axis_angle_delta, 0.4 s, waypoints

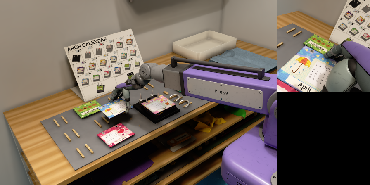R 700 174 99, 2 37 -93, 100 4 4, 93, tips 15 -10 121, 21 100 120, 4 109 122, -13 111 116, -28 99 100. Base. Camera -208 730 785, 69 -51 -51, -62 -78 -6

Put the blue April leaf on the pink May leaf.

position: -3.3 -10.1 1.3; rotation: -0.13 0.04 0.99 0.6; gripper: 8.5; thumb: 0.0 0.3 0.1; index: 0.0 -0.1 0.0; middle: 0.0 -0.6 0.1; little: 0.0 0.0 0.0
base: 0.0 0.0 0.0
